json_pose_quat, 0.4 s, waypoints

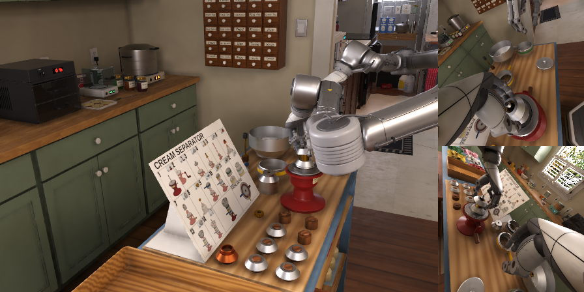R 522 -189 267, 0 0 -100, 76 65 0, 30, tips 15 28 134, 26 74 135, 7 74 136, -11 43 71. L 535 64 206, -23 6 -97, -62 76 20, 52, tips 13 -16 134, 26 -85 135, 7 -85 135, -11 -46 61. Base. Camera 267 1254 679, 41 -84 -35, -90 -43 -2
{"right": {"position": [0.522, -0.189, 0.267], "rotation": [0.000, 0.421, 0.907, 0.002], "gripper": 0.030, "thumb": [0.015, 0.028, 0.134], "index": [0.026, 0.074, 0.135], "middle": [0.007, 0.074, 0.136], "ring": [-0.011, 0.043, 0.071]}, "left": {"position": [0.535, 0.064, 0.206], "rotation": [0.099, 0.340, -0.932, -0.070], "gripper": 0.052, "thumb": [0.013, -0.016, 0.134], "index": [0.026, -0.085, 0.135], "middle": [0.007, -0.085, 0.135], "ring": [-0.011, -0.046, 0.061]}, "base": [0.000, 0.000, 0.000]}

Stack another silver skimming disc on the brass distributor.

{"right": {"middle": [0.007, 0.074, 0.135], "ring": [-0.011, 0.044, 0.071]}, "left": {"position": [0.532, 0.065, 0.204], "rotation": [0.083, 0.342, -0.934, -0.064], "gripper": 0.037, "thumb": [0.014, -0.039, 0.130], "index": [0.025, -0.073, 0.134], "middle": [0.007, -0.074, 0.133]}}
